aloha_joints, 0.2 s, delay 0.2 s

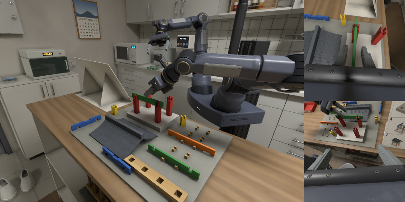R joints -33 -4 -25 105 25 59 123, 411 -109 1202, 29 70 -65, 83 -53 -19, 110. L joints 73 51 91 106 129 -47 -26, 509 220 1043, 47 -57 -68, -77 -64 0, 32. Torso joints 526. Base. Camera 610 846 1269, -16 -91 -38, -99 17 1
[1.269, 0.898, 1.588, 1.854, 2.253, -0.820, -0.448, 0.29, -0.573, -0.067, -0.429, 1.829, 0.433, 1.031, 2.144, 1.00, 0.526, 0.000, 0.000, 0.000]

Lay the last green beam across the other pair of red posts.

[1.485, 0.949, 1.745, 1.768, 2.359, -1.023, -0.663, 0.29, -0.572, -0.065, -0.429, 1.828, 0.434, 1.031, 2.143, 1.00, 0.526, 0.000, 0.000, 0.000]
